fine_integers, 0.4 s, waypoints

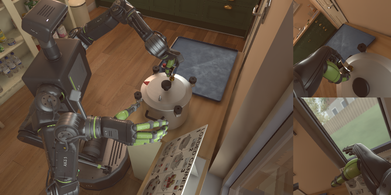R 477 -341 412, 69 68 -25, 72 -66 20, 96, tips 15 -12 123, 21 106 124, 4 106 125, -13 107 122, -28 104 102. L 541 40 233, -1 1 -100, -57 -82 0, 31, tips 18 -15 124, 15 -77 125, 6 -45 63, -10 -42 56, -22 -41 51. Base. Camera 524 -684 898, -10 64 -77, 99 10 -4
47664,-34122,41175,-19739,-10598,-16730,9600,1496,-1205,12306,2111,10568,12423,395,10636,12531,-1254,10672,12161,-2816,10438,10221,54130,4032,23306,-29959,9382,170,3121,1769,-1452,12448,1478,-7658,12533,608,-4488,6297,-996,-4216,5628,-2186,-4094,5124,0,0,0

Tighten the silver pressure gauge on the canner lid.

47675,-34210,41145,-19741,-10607,-16739,9600,1492,-1200,12307,2112,10562,12425,393,10631,12533,-1256,10666,12164,-2816,10434,10224,54179,3984,23421,-29930,9514,165,3581,1753,-1011,12451,1430,-8063,12543,610,-4478,6297,-994,-4141,5700,-2142,-4085,5121,19,-39,3
